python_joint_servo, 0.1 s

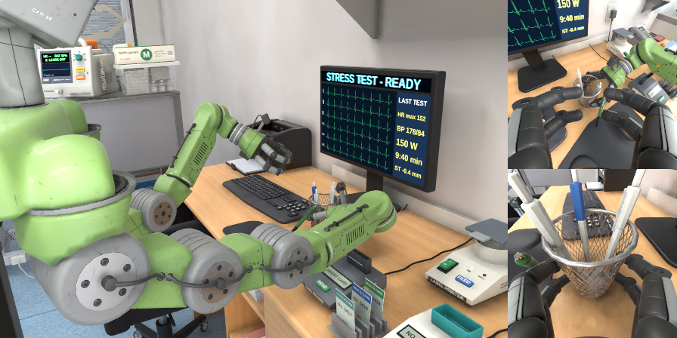R joints -16 64 -1 31 85 -88 39, 703 193 45, 8 88 -47, 100 -8 0, 72, tips 18 -45 147, 18 43 146, -18 41 147, -18 -43 147. L joints 27 3 86 47 92 -121 95, 620 252 210, 65 -53 -54, -60 -80 7, 26, tips 18 21 131, 18 -21 131, -18 -21 131, -18 21 131. Torso joints 499. Camera 87 -686 544, 40 87 -30, 90 -43 -5
right.servo_j([-0.273, 1.121, -0.018, 0.541, 1.489, -1.535, 0.684])
right.gripper.move(0.072)
right.move_thumb(0.018, -0.045, 0.147)
right.move_index(0.018, 0.043, 0.146)
right.move_middle(-0.018, 0.041, 0.147)
right.move_ring(-0.018, -0.043, 0.147)
left.servo_j([0.463, 0.044, 1.495, 0.819, 1.610, -2.116, 1.665])
left.gripper.move(0.026)
left.move_thumb(0.018, 0.021, 0.131)
left.move_index(0.018, -0.021, 0.131)
left.move_middle(-0.018, -0.021, 0.131)
left.move_ring(-0.018, 0.021, 0.131)
torso.move(0.499)

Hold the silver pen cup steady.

right.servo_j([-0.273, 1.121, -0.016, 0.542, 1.489, -1.537, 0.687])
right.gripper.move(0.057)
right.move_thumb(0.018, -0.036, 0.146)
right.move_index(0.018, 0.029, 0.145)
right.move_middle(-0.018, 0.027, 0.145)
right.move_ring(-0.018, -0.029, 0.145)
left.servo_j([0.476, 0.040, 1.496, 0.801, 1.679, -2.306, 1.693])
left.move_index(0.018, -0.021, 0.130)
left.move_middle(-0.018, -0.021, 0.130)
left.move_ring(-0.018, 0.021, 0.130)
torso.move(0.498)
